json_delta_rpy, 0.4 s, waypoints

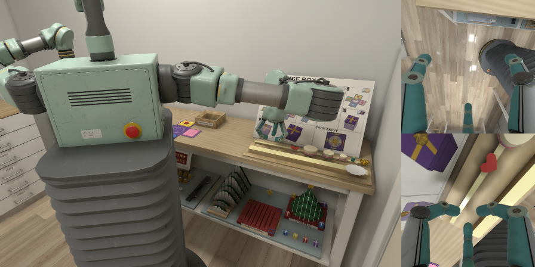R 201 -555 871, 2 -1 -100, -83 56 -2, 33, tips 0 -24 132, 22 12 132, -21 12 133. L 438 265 1056, 0 0 -100, 0 -100 0, 142, tips 0 82 147, 71 -41 147, -71 -41 147. Base. Camera -653 -199 1342, 89 -6 -44, -9 -99 -4

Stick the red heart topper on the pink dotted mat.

{"right": {"position": {"x": -42.5, "y": -84.1, "z": -10.2}, "rotation": {"roll": -0.4, "pitch": -0.2, "yaw": -11.4}, "thumb": {"thumb_x": 0.0, "thumb_y": 0.2, "thumb_z": 0.0}, "index": {"index_x": 0.1, "index_y": 0.3, "index_z": 0.1}, "middle": {"middle_x": -0.4, "middle_y": 0.7, "middle_z": -0.1}}, "left": {"position": {"x": 0.2, "y": -0.4, "z": 0.3}}, "base": {"forward": -0.1, "left": 0.0, "turn_left": 0.0}}
